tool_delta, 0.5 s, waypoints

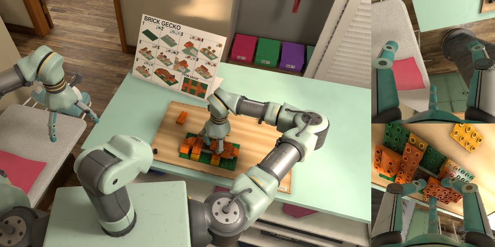R 128 909 673, 1 100 1, 96 -1 -28, 37, tips 0 -25 145, 24 14 146, -23 13 146. L -370 735 636, 0 100 0, 100 0 7, 142, tips 0 82 147, 71 -41 147, -71 -41 147. Base. Camera 970, 1 76 65, 100 -2 0

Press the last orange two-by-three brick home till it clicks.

R499503483500499500506t500497502i500501501m499501500 L500500500
